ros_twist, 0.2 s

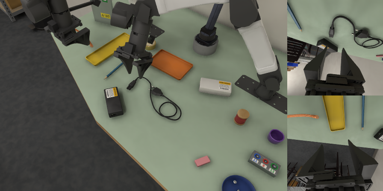R 398 -298 127, -1 -5 -100, -4 100 -5, 75. L 351 -57 72, 53 11 -84, -20 98 1, 44. Camera 699 357 643, -41 -45 -79, -71 71 -3

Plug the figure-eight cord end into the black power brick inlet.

right_twist: {linear: {x: 0.000, y: 0.000, z: 0.000}, angular: {x: 0.00, y: 0.00, z: 0.00}}
right_gripper: {position: 0.075}
left_twist: {linear: {x: -0.022, y: -0.085, z: -0.067}, angular: {x: 0.03, y: -0.17, z: 0.06}}
left_gripper: {position: 0.044}
